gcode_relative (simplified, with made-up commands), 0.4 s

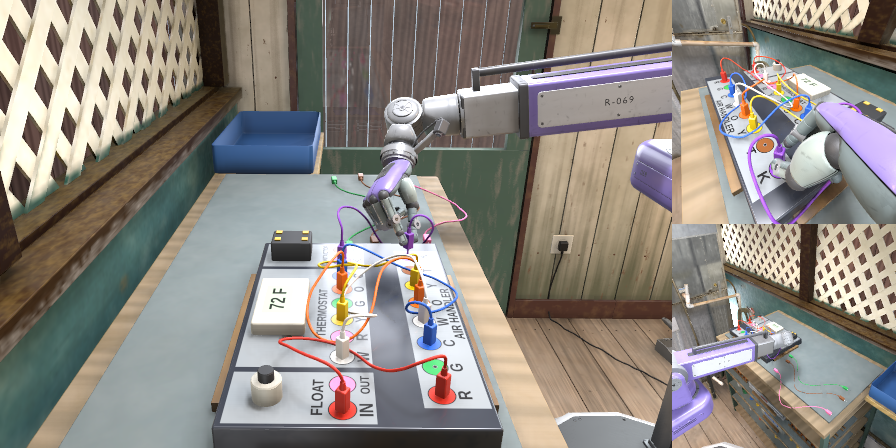R 601 90 88, -36 47 -81, 79 62 1, 0, tips 15 39 122, 15 64 122, 7 33 75, -8 30 68, -18 31 61. Base. Camera 738 908 467, -2 -92 -40, -100 2 0

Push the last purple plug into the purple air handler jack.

G91 G1 X-1.1 Y0.2 Z-4.3 A-8.8 B-7.1 C0.6 S0.0
